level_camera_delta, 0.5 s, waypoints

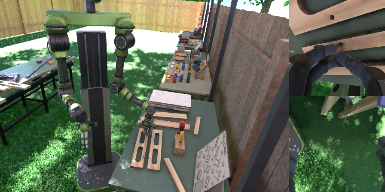R -322 878 993, 19 94 -29, 1 -29 -96, 126, tips 0 -75 146, 12 74 147, -12 74 147. L 78 1035 1324, 5 95 31, -50 29 -81, 0, tips 0 7 144, 12 -9 147, -12 -2 144. Base. Camera 1867, 3 46 89, 100 -6 0

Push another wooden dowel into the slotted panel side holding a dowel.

R500500500 L500508500t500493497i500512495m500503498 B500500500
